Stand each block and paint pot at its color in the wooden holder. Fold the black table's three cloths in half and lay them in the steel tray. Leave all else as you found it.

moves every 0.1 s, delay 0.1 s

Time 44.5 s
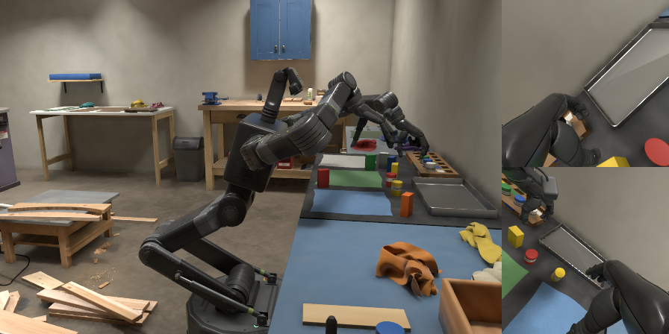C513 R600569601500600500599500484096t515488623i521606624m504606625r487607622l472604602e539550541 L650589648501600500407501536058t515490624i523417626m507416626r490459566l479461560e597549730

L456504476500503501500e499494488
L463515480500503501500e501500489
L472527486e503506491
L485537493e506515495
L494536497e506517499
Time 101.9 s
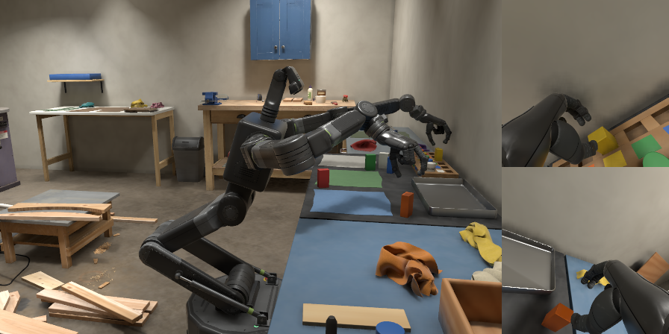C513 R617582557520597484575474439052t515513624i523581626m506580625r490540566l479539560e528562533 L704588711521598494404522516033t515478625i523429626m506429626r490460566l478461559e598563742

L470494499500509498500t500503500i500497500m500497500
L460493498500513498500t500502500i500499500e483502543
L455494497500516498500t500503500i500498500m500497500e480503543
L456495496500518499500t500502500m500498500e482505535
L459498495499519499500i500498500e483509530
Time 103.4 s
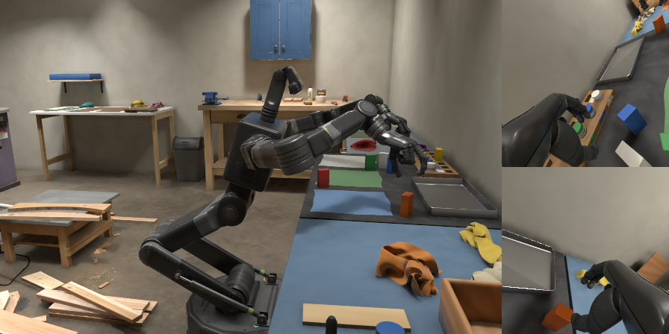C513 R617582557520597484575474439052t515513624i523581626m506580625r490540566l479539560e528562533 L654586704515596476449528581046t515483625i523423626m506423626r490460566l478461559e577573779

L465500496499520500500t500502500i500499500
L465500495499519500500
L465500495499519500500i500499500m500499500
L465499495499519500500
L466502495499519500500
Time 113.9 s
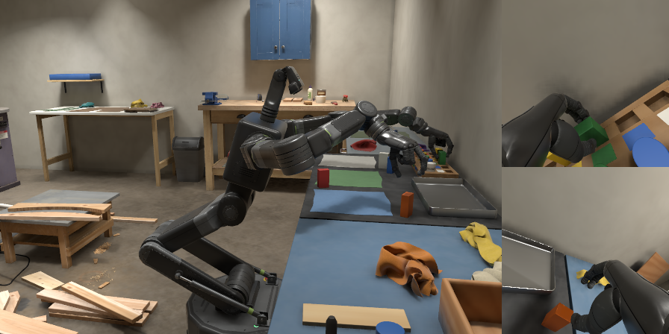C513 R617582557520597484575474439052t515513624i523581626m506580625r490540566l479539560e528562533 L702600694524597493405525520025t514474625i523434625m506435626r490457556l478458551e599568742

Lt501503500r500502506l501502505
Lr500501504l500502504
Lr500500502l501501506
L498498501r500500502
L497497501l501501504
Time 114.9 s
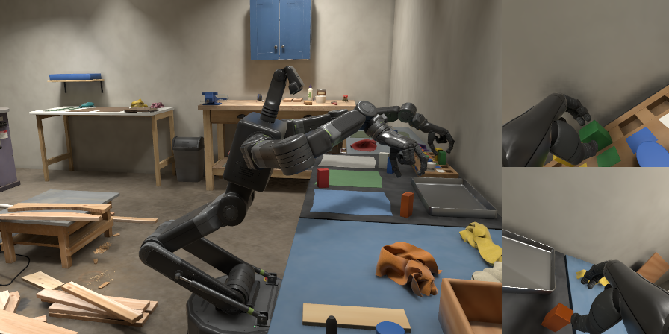C513 R617582557520597484575474439052t515513624i523581626m506580625r490540566l479539560e528562533 L701593694524597493405525520034t515478625i523429625m506429626r490459565l479461560e598565741

L499486501r500501501
hold
L499499501
hold
L497499501m500499500
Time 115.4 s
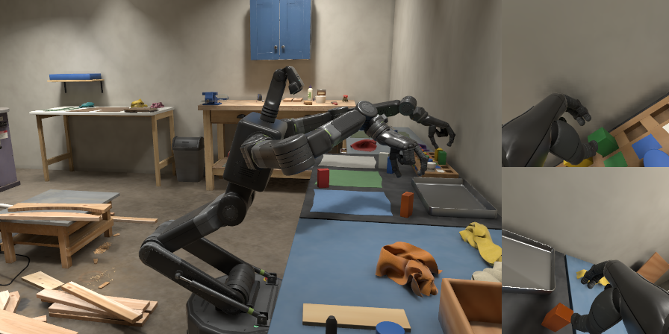C513 R617582557520597484575474439052t515513624i523581626m506580625r490540566l479539560e528562533 L701588694524597493405525520034t515478625i523429625m506429626r490460566l479461560e598563740

L491498500500502500500
L482496499500504500500t500502500i500497500m500497500
L469494498501506499500e490497529
L459493498501508499500t500503500e486497536
L453495497501511498500i500498500m500498500e483499539
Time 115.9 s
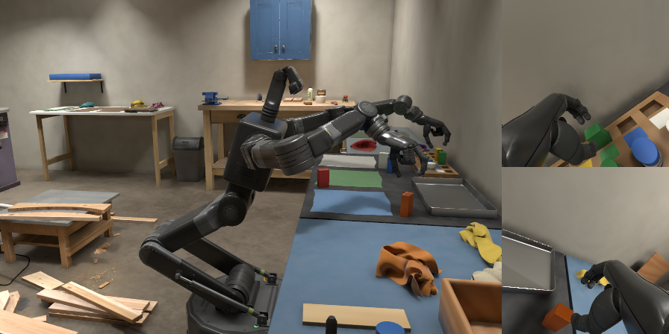C513 R617582557520597484575474439052t515513624i523581626m506580625r490540566l479539560e528562533 L692587693525597493407526527039t515480625i523426625m506426626r490460566l479461560e595562751

L450496495499512499500t500503500e483503537
L449499494499513499500i500498500m500498500e482504535
L449499494499513499500t500502500i500498500m500498500
L449499495499513499500t500502500
L448498495499513499500t500502500i500498500m500498499
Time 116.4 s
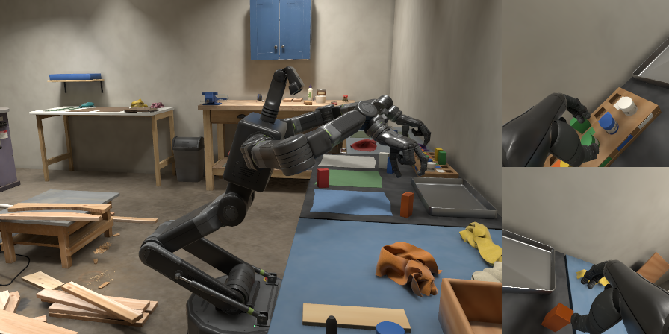C513 R617582557520597484575474439052t515513624i523581626m506580625r490540566l479539560e528562533 L669586690526596487415529544045t515483624i523423625m506423626r490460566l479461560e586564767

L448499495499513500500t500502500
L450502494499513499500t500502500i500498500m500498500e482504522
L458513495499511500500
L468526496499508500500
L482535498
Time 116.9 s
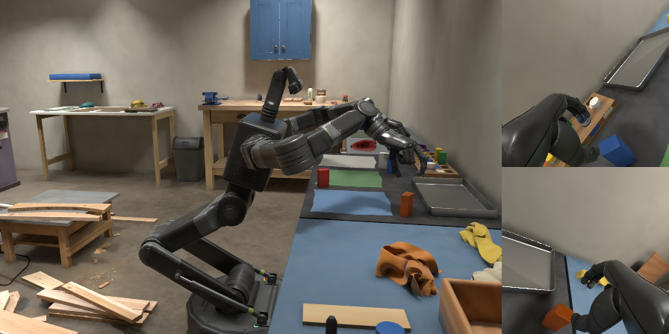C513 R617582557520597484575474439052t515513624i523581626m506580625r490540566l479539560e528562533 L649589688525595482424531557049t515485624i523421625m506421625r490460566l479461560e579566776

L493535500500502500500
L499527500500501500500
L499517500
L499507500
hold
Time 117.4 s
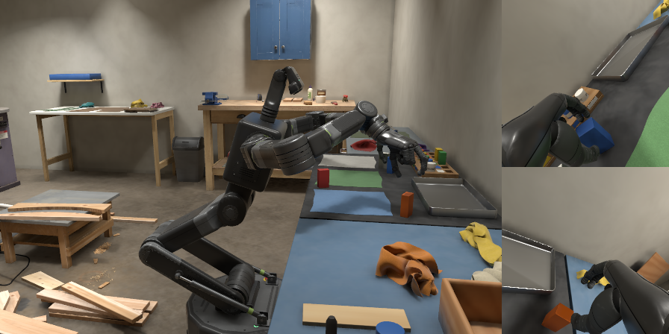C513 R617582557520597484575474439052t515513624i523581626m506580625r490540566l479539560e528562533 L646602687524595481426531560050t515485624i523421625m506421626r490460566l479461560e577572779

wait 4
L500499500
hold
hold
L499499501
hold
Lt500496500i500503500m500504500
Lt500494500i500505500m500505500
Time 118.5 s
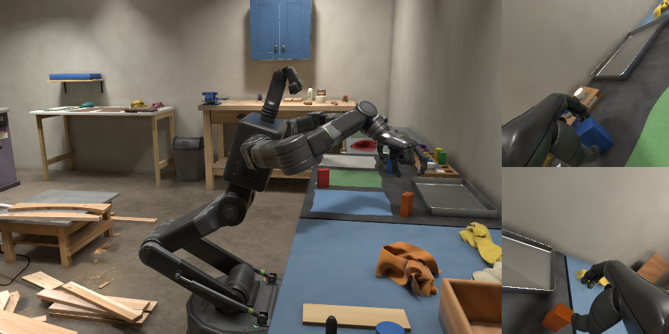C513 R617582557520597484575474439052t515513624i523581626m506580625r490540566l479539560e528562533 L646603687524595481426531560049t515485624i523421625m506421626r490460566l479461560e577573779

Li500505500m500505500
Lt500495500i500505500m500505500
Lt500496500i500505500m500506500
Lt500496500i500505500m500506500
Lt500495500i500505500m500506500
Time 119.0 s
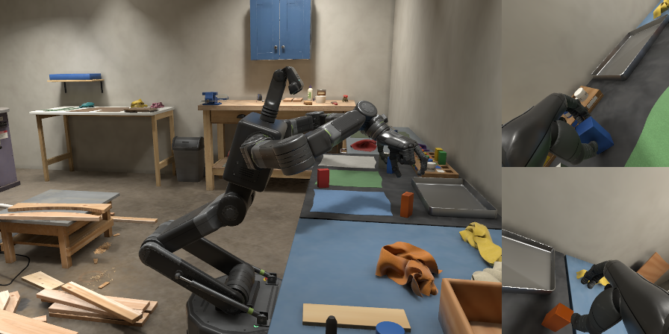C513 R617582557520597484575474439052t515513624i523581626m506580625r490540566l479539560e528562533 L646603687524595481426531560033t515478625i523429625m506430626r490460566l479461560e577573779

Lt500495500i500505500m500506500
Lt500495500i500505500m500506500
Lt500499500i500505500m500506500
Li500506500m500500499
Lt500492498i500502499m500503498
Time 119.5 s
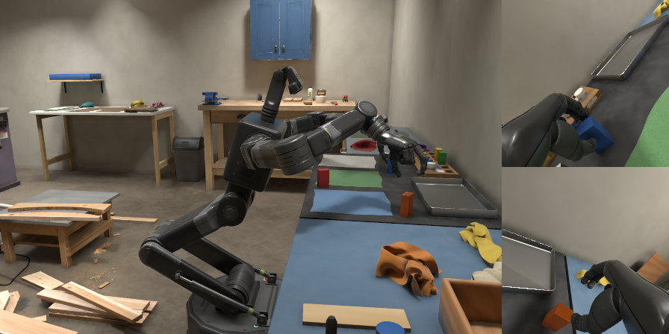C513 R617582557520597484575474439052t515513624i523581626m506580625r490540566l479539560e528562533 L646603687524595481426531559023t515475625i523436626m506437626r490460566l479461560e577573779

Lt501483495i499504498m500506497r500499498l500500498
Lt502476493i499508497m499510496r500500497l501500497
Li499510497m499511496r500500497
Lr500500497l501499497
Lt502479493r500500497
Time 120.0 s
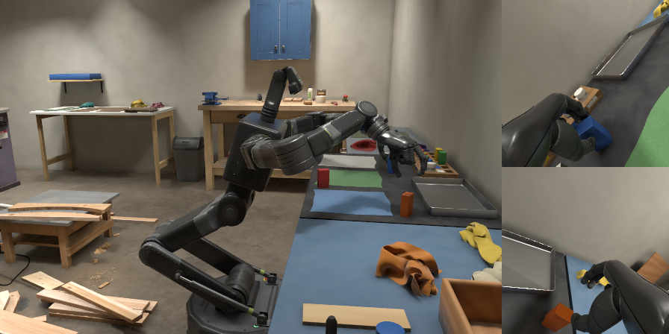C513 R617582557520597484575474439052t515513624i523581626m506580625r490540566l479539560e528562533 L646603687524595481426531559020t515471624i524437625m506437625r490460563l479461557e577573779

Lr500500497l500500498
Lr500500497l500500498
hold
Lr500499498l500499498
hold
L499494500
L499487500r499499498l500499499
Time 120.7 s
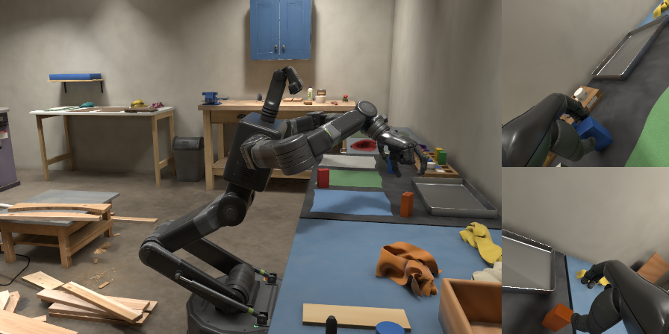C513 R617582557520597484575474439052t515513624i523581626m506580625r490540566l479539560e528562533 L646603687524595481426531560019t515472624i524437625m506437625r490459558l479459552e577573779

L499475500
L499465500e502485496
L503458500500499500500r500498499l500500499e504481493
L509457498500497500500
L522467496501494501500
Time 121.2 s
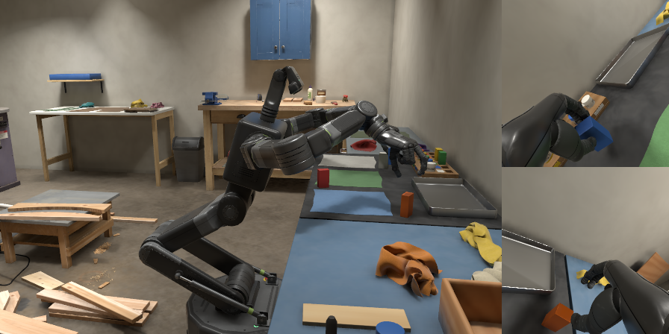C513 R617582557520597484575474439052t515513624i523581626m506580625r490540566l479539560e528562533 L647591687524595481426531559019t515472624i524437625m506437625r490458556l478458551e577568778

L535482493501491501500
L544494491501489502500
L546499490501487501500e524492465
L547499490501487501500e523490462
L546498491502487500500
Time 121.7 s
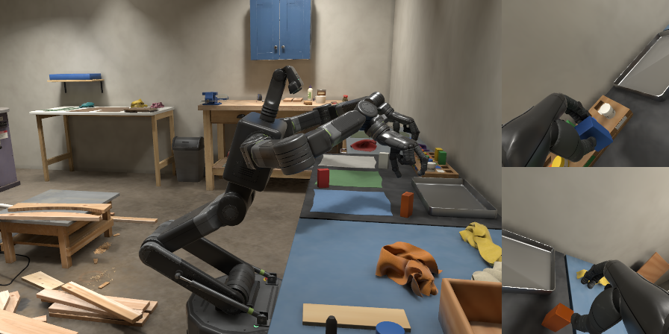C513 R617583557520597484575474439052t515513624i523581626m506580625r490540566l479539560e528562533 L665583684524596486416528547019t515472624i524437625m506437625r490457556l478458551e589561762

L547498491502487501500
L547500491502487501500
L548501491501487501500
L547502491501487500500
L539509493501490500500
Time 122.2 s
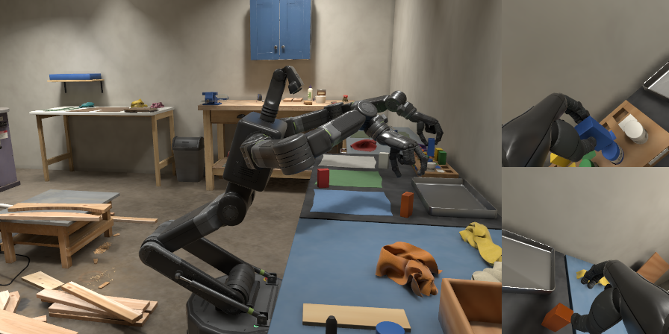C513 R617582557520597484575474439052t515513624i523581626m506580625r490540566l479539560e528562533 L688583680523597493407524529019t515472624i524437625m506437625r490457556l478458551e598559740

L526520495501493500500
L514525499e504510484
L506521500
L502510502
L499503501
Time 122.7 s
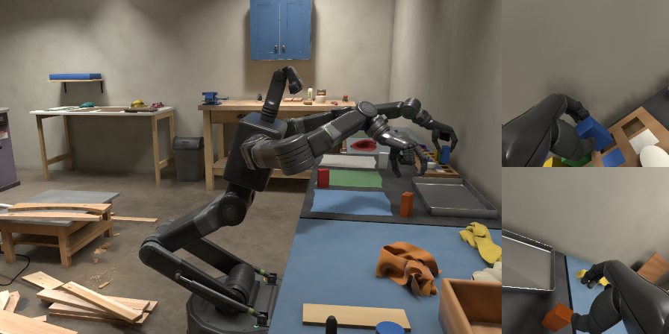C513 R617583557520597484575474439052t515513624i523581626m506580625r490540566l479539560e528562533 L698591678523597496405523521019t515472624i524437625m506437625r490457556l478458551e600562731

hold
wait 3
L499499501
L499499502
Lt503479493i498511496
hold
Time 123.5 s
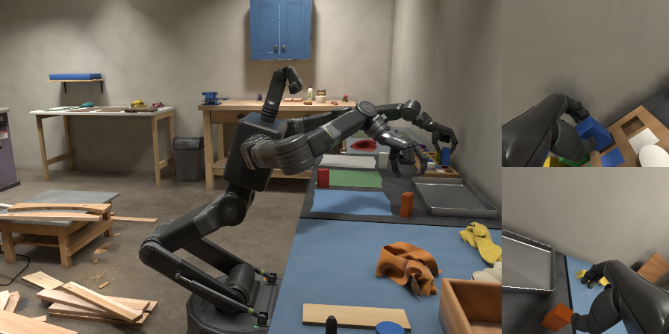C513 R617582557520597484575474439052t515513624i523581626m506580625r490540566l479539560e528562533 L698592678523597496405523522019t515472624i524437625m506437625r490457556l478458551e600563732

hold
hold
L499500502500500499500
L500502502499500498500
L500504502
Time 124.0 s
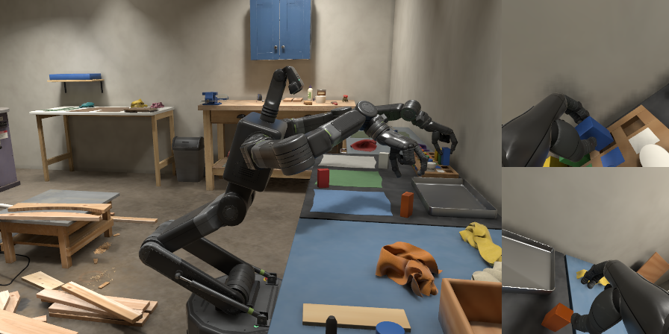C513 R617582557520597484575474439052t515513624i523581626m506580625r490540566l479539560e528562533 L698593678524597496405524522019t516472624i523437625m506438625r490457556l478458551e600563732

L499504502
L499503501
L499503501
L499504500
L498504501t501478493i499510497
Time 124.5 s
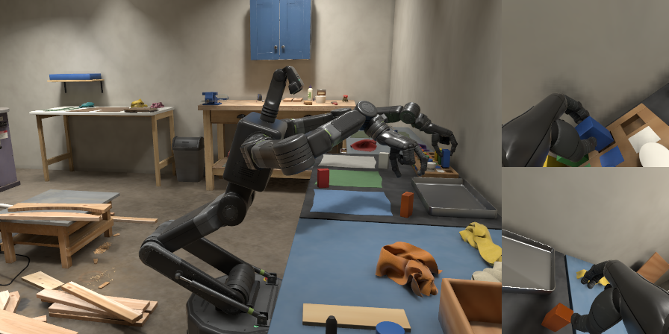C513 R617582557520597484575474439052t515513624i523581626m506580625r490540566l479539560e528562533 L698595678525597496406525521019t516472624i523437625m506438625r490457556l478458551e600564733

L499504501
L499504501
L499504501
L498504501
L499504501
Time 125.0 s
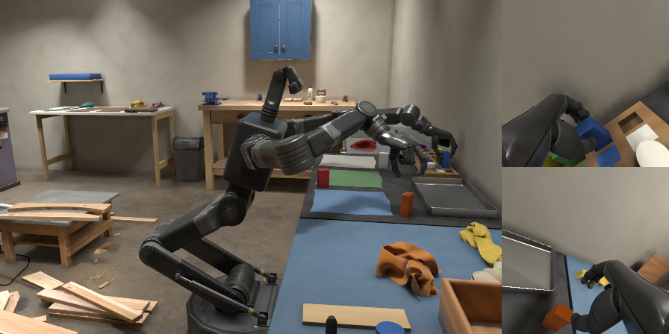C513 R617582557520597484575474439052t515513624i523581626m506580625r490540566l479539560e528562533 L698597678525597496406525521019t515472624i524437625m506438625r490457556l478458551e600565733

L499504501
L499504501
L498504501
L499504501
L499504501
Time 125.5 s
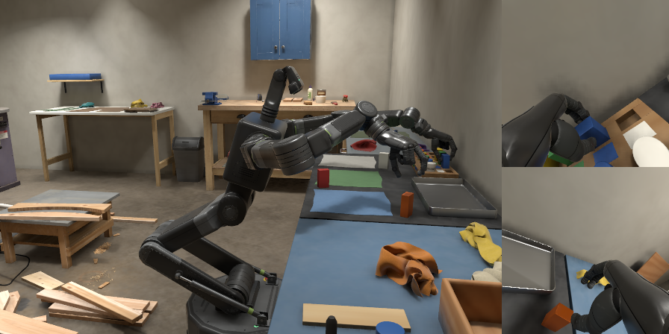C513 R617582557520597484575474439052t515513624i523581626m506580625r490540566l479539560e528562533 L698600678525597496406525521019t515472624i524437625m506438625r490457556l478458551e600567734

L499505501
L499507501
L499499501
hold
hold
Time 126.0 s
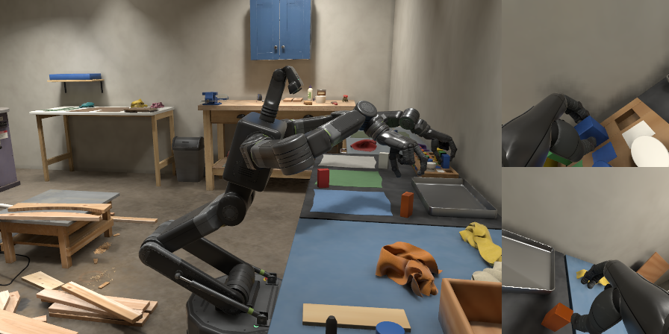C513 R617582557520597484575474439052t515513624i523581626m506580625r490540566l479539560e528562533 L698600678525597495406526521019t515472624i524437625m506438625r490457556l478458551e600567734

hold
L499499502
hold
Lt501486496i499507498m500507498
Lt500497499i500502499m500502499
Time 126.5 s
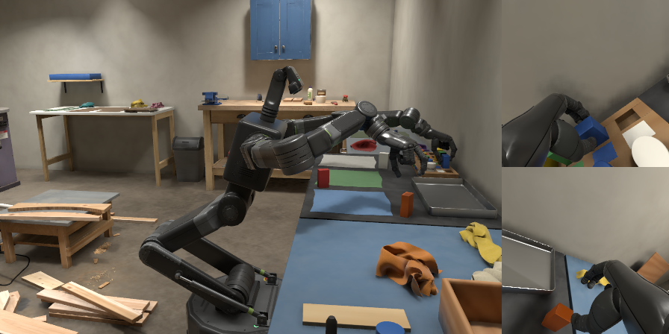C513 R617582557520597484575474439052t515513624i523581626m506580625r490540566l479539560e528562533 L698600678525597496406525521019t515472624i524437625m506438625r490457556l478458551e600567734

Lt500501500i500499500m500499500
Lt500501500i500498500m500499500
Lt500501500i500498500m500498500
Lt500502500i500498500m500498500
Lt500505500i500495500m500493500r500501502l500501501
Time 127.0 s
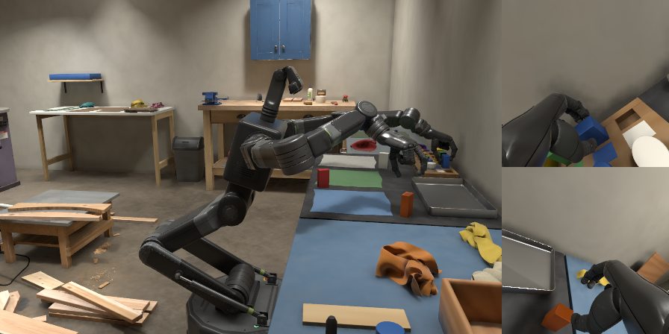C513 R617582557520597484575474439052t515513624i523581626m506580625r490540566l479539560e528562533 L698600678525597496406525521024t515474624i524435625m507435626r490457556l478458551e601567734

Lt500504500r500504504l501502505
Lt500502500r500501505l501501504
Lr500501503l501502504
Li500499500r500499504l500501504
L498497501l500500504
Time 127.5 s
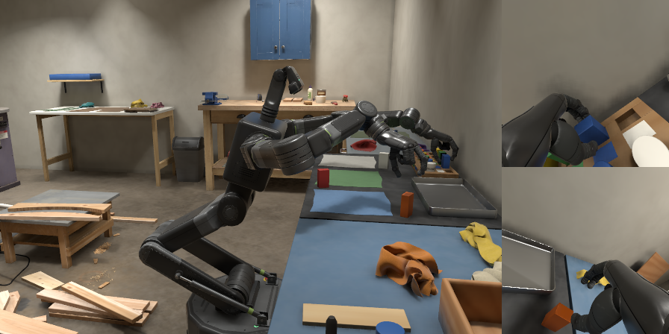C513 R617582557520597484575474439052t515513624i523581626m506580625r490540566l479539560e528562533 L698600678525597496406525521034t515478624i524430625m507428626r490459561l479461556e600567734

L497493501r500499503
L497484501r500500502
L498476501l501500501
L499470501r500501501
L498473501r500501501
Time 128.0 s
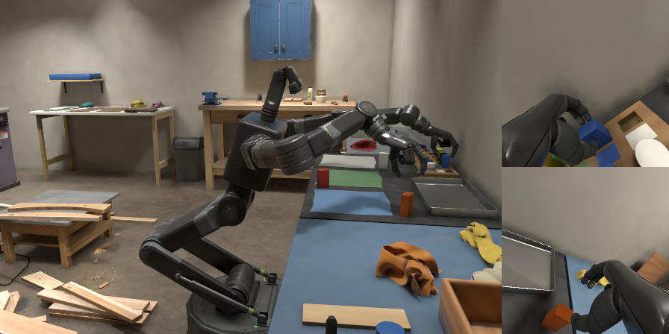C513 R617582557520597484575474439052t515513624i523581626m506580625r490540566l479539560e528562533 L698594678525597496406525521034t515478624i524429625m507428626r490459565l479461559e600564733

L498482501
hold
hold
L493498503500503500500i500499500
L486497506500506500500t500502500i500498500m500498499
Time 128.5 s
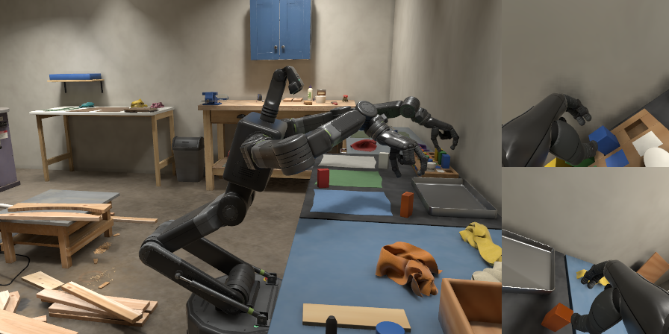C513 R617582557520597484575474439052t515513624i523581626m506580625r490540566l479539560e528562533 L698588678525597496406525521034t515478624i524429625m507428626r490460566l479461560e600562732

L476495511499511499500e493501534
L470494515499515499500t500502500i500498500m500498500e489503542
L468495516499518500500e488505541
L472497515499520501500t500502500i500498500m500499500e488509534
L477499513499520501500m500499500
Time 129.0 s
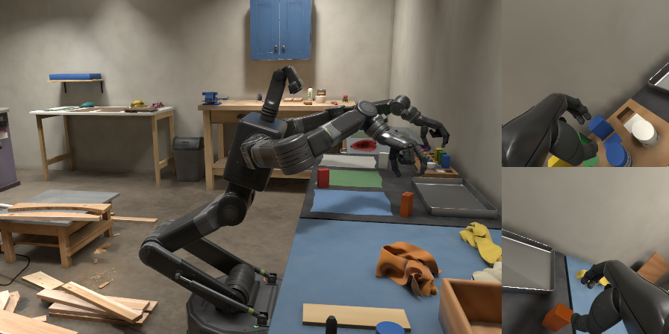C513 R617582557520597484575474439052t515513624i523581626m506580625r490540566l479539560e528562533 L686587683524597490412526541039t515480624i524426625m507426625r490460566l479461560e595564751

L479499513499521500500
L481499512499520500500
L482499512499520500500m500499500
L483499512499520500500
L482500512499520500500t500501500i500499500m500499500
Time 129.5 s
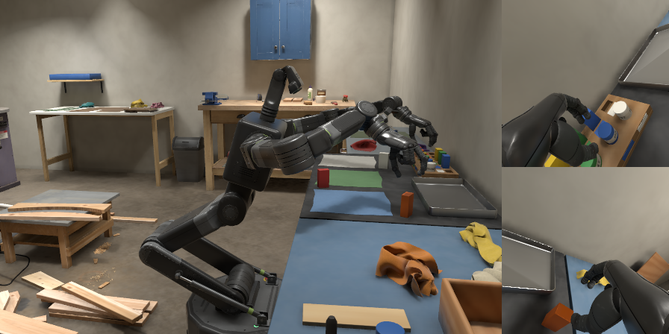C513 R617582557520597484575474439052t515513624i523581626m506580625r490540566l479539560e528562533 L677587688519596482430527567041t515481624i524425625m507425625r490460566l479461560e591569760

L483500512499520500500
L483500512499520500500m500499500
L483499512499520500500
L482499511499520500500t500501500i500499500
L482499511499520500500
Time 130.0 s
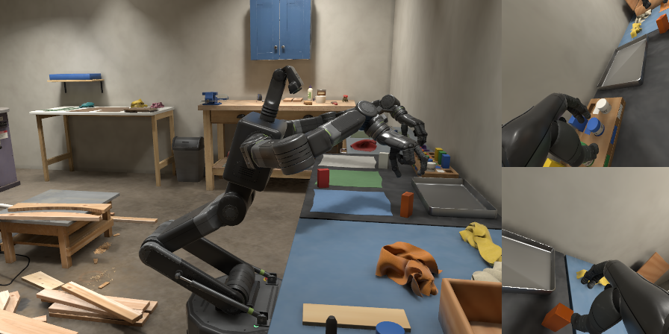C513 R617582557520597484575474439052t515513624i523581626m506580625r490540566l479539560e528562533 L670587693514596475453528584043t515482624i524424625m507424625r490460566l479461560e590573762

L483500511499520500500t500501500m500499500e502501497
L483500511500520500500
L483499511500520500500t500501500i499499500
L482499510500520501500
L483500510500520501500t501501500i500499500m500499500
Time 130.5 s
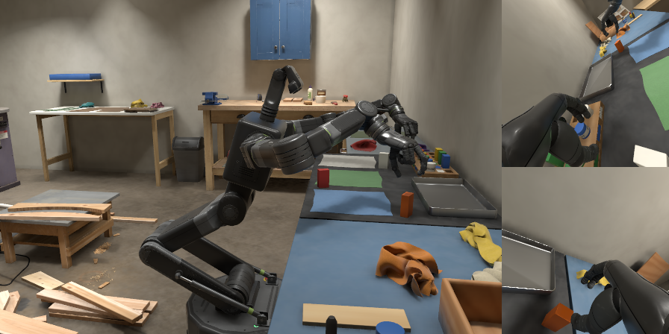C513 R617582557520597484575474439052t515513624i523581626m506580625r490540566l479539560e528562533 L660587698504596471485529595045t514483624i524423625m507423625r490460566l479461560e591574761

L483500511500520500500
L483500511499520500500t500501500i500499500
L482499511499520500500t500501500
L483500510500520500500t500501500i500499500m500499500
L483500511500520500500t500501500
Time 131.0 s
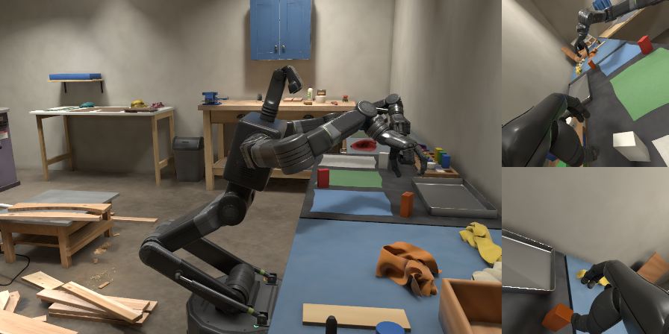C513 R617582557520597484575474439052t515513624i523581626m506580625r490540566l479539560e528562533 L653587702496595470513530594047t515484624i524422625m507422625r490460566l479461560e593574758

L483502510500520500500t500501500i500499500
L483510510500519500500
L484519509500517500500
L489529507500512501500e500512500
L494533504e499514503
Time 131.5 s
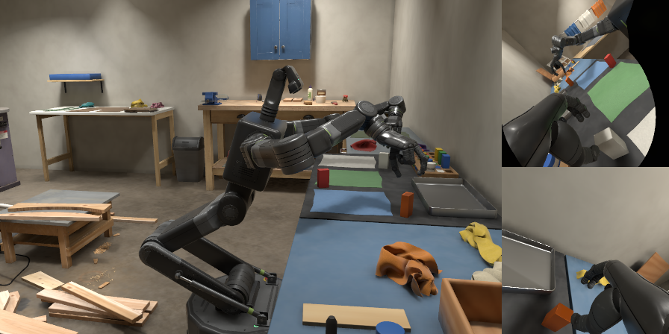C513 R617582557520597484575474439052t515513624i523581626m506580625r490540566l479539560e528562533 L645591707487595472542530586049t515485624i524421625m507421625r490460566l479461560e594575754

L498528501
L499518500
L499508500
hold
hold
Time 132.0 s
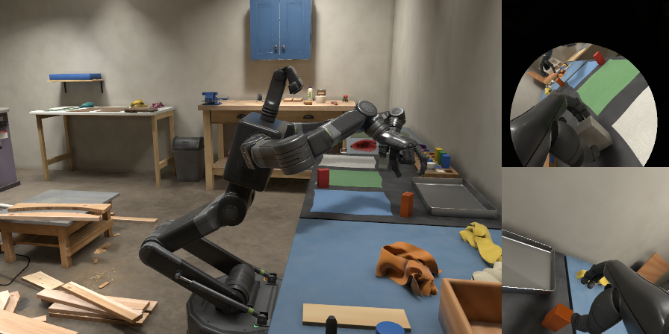C513 R617582557520597484575474439052t515513624i523581626m506580625r490540566l479539560e528562533 L644603708485595473546531583049t515485624i524421625m507421625r490460566l479461560e594580756

hold
hold
hold
L499499499
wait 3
Lt500497500i500503500m500503500
Lt500495500i500505500m500505500
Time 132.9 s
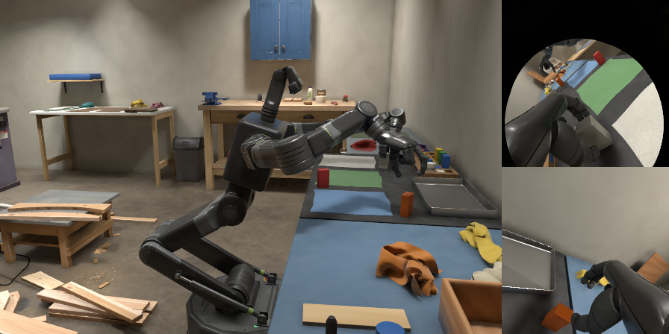C513 R617582557520597484575474439052t515513624i523581626m506580625r490540566l479539560e528562533 L644603708485595473546531583049t515485624i524421625m507421625r490460566l479461560e594580756

Lt500495500m500505500
Lt500496500i500505500m500505500
Lt500496500i500504500m500505500
Lt500496500i500504500m500505500
Lt500496500i500504500m500505500
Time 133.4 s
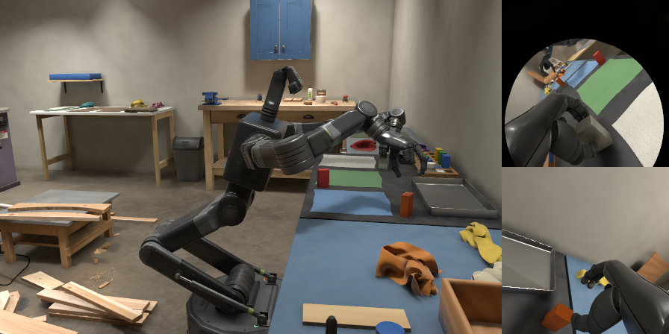C513 R617582557520597484575474439052t515513624i523581626m506580625r490540566l479539560e528562533 L644603708485595473546531583034t515478624i524429625m507429625r490460566l479461560e594580756

Lt500496500i500504500m500505500
Lt500496500i500504500m500505500
Lt500496500i500504500m500505500
Lt500495500i500504500m500505500
Lt499500500i500504500m500500499
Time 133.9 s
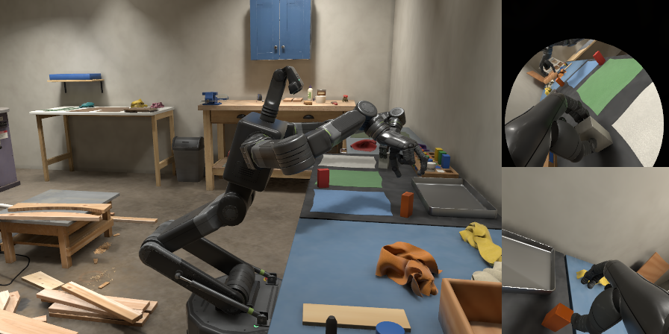C513 R617582557520597484575474439052t515513624i523581626m506580625r490540566l479539560e528562533 L644603708485595473546531583023t515473625i524435625m507436626r490460566l479461560e594580756

Lt500501500i500505500
Lt500493498i500501499m499505498
Lt501483496i499504499m499509498r500500498l500500498
Lt502476493i499507497m499511496r500500497
Lt502477493i499509497m500511496r500500497l501500497
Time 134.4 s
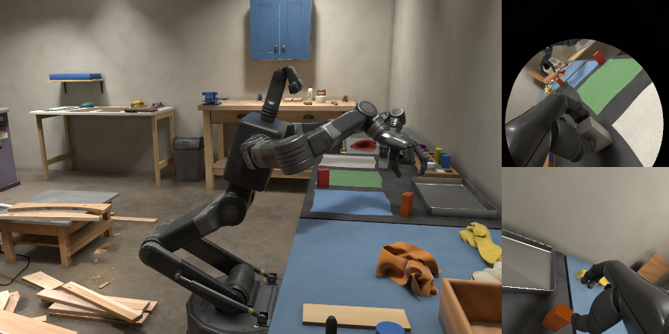C513 R617582557520597484575474439052t515513624i523581626m506580625r490540566l479539560e528562533 L644603708485595473546531583020t515472624i524437625m506437625r490460565l479461559e594580756

Li499510497m500512496r500500497
Lm499512495r500500497l501500498
Lm499512495r500500497l500500498
Lr500500497l500500498
hold
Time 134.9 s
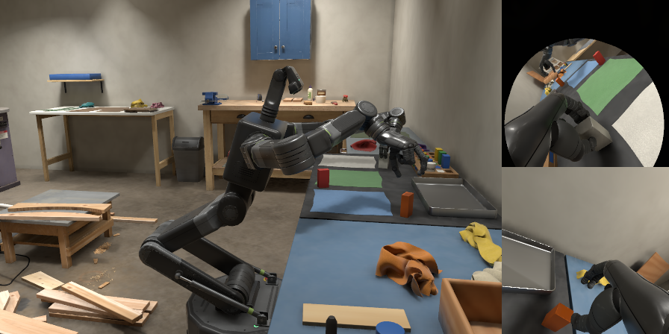C513 R617582557520597484575474439052t515513624i523581626m506580625r490540566l479539560e528562533 L644603708485595473546531583019t515472625i524437625m506438625r490460560l479461555e594580756

Li498509497r500499497l500499498
hold
L498495500
L498488500r499499499l500499498
L498476500
L499464500
L501458498500498500500r500498499
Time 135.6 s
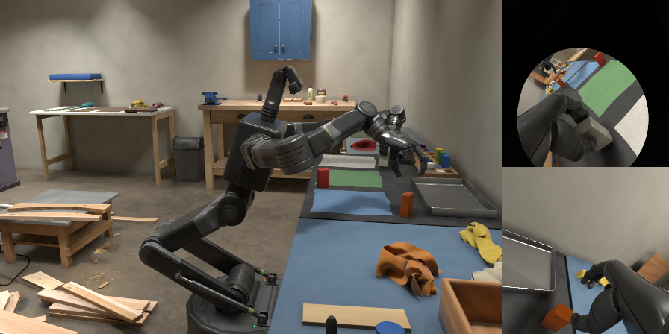C513 R617582557520597484575474439052t515513624i523581626m506580625r490540566l479539560e528562533 L644597708485595473546531583019t516472625i523437625m506438625r490458556l478459551e594577755

L504458495500494500500
L508468491501489500500
L512481487501485500500e500488498
L514492485501482500500
L515498485501481500500
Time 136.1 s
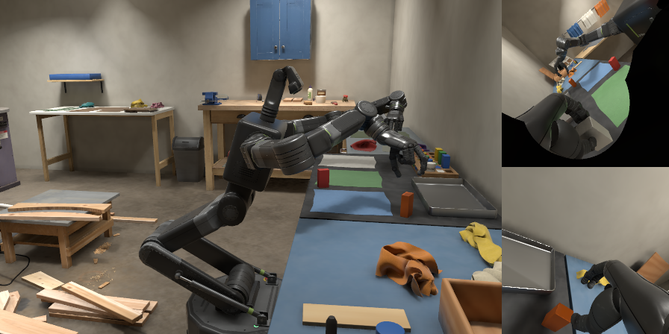C513 R617582557520597484575474439052t515513624i523581626m506580625r490540566l479539560e528562533 L647583704488595472536530589019t516472625i523437625m506438625r490457556l478459551e595571752

L516499484501481500500
L515499484501481500500
L515499484501481500500
L515499484500481500500
L516499484500481500500
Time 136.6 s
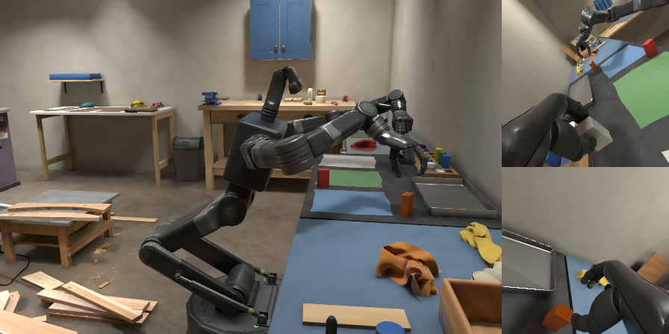C513 R617582557520597484575474439052t515513624i523581626m506580625r490540566l479539560e528562533 L656583696497596472503528596019t516472625i523437625m506438625r490457556l478459551e594571755

L516499484501481500500
L515499484501481500500e499496501
L515499484501481500500
L515498484501481500500
L515498484501481500500
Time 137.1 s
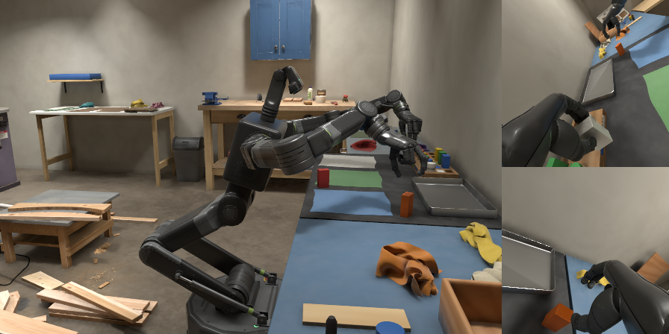C513 R617582557520597484575474439052t515513624i523581626m506580625r490540566l479539560e528562533 L664583689504596474476526593019t516472625i523437625m506438625r490457556l478459551e594570755

L515499483501481500500
L516499484501481500500
L516499484501481500500t500478493
L516498483501481500500
L515499483501481500500
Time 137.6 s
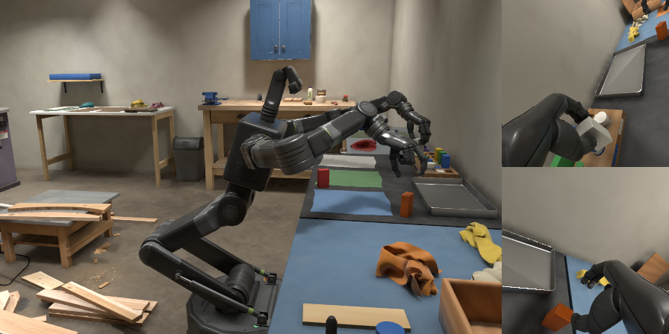C513 R617582557520597484575474439052t515513624i523581626m506580625r490540566l479539560e528562533 L672583681510597478448524582019t515472625i523437625m506438625r490457556l478459551e595567752

L515499483501481500500e504487484
L515498484501481500500
L516498484501481500500
L516499484501481500500
L516500483501481500500
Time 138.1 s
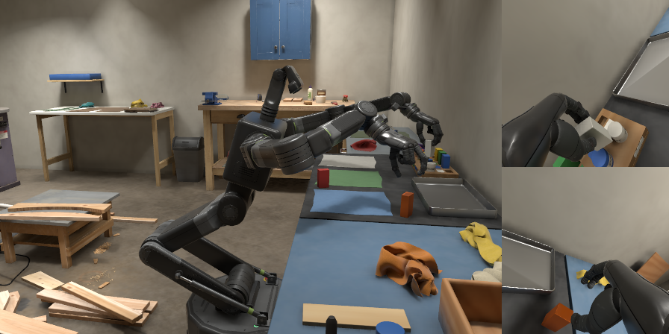C513 R617582557520597484575474439052t515513624i523581626m506580625r490540566l479539560e527562533 L681583673516597484424522561019t515472625i523437625m506438625r490457556l478459551e597561743

L516499483501481500500
L516499483502481500500
L516500484502481500500
L516501484501481500500
L515508486501483500500t501478493i499508498m499513495
